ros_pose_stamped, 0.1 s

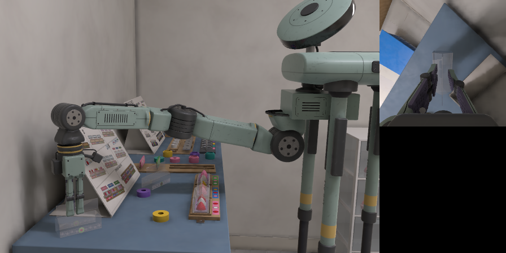R 842 307 70, 0 0 -100, 60 -80 0, 24. Base. Camera 468 1220 447, 6 -98 -16, -100 -6 1
pose: {position: {x: 0.8418, y: 0.3072, z: 0.0702}, orientation: {x: 0.949, y: 0.316, z: -0.001, w: 0.000}}
gripper: {position: 0.0240}
base: {forward: 0.0000, left: 0.0000, turn_left: 0.000}

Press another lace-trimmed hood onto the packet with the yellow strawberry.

pose: {position: {x: 0.8418, y: 0.3072, z: 0.0692}, orientation: {x: 0.949, y: 0.316, z: -0.002, w: 0.000}}
gripper: {position: 0.0000}
base: {forward: 0.0000, left: -0.0001, turn_left: 0.000}
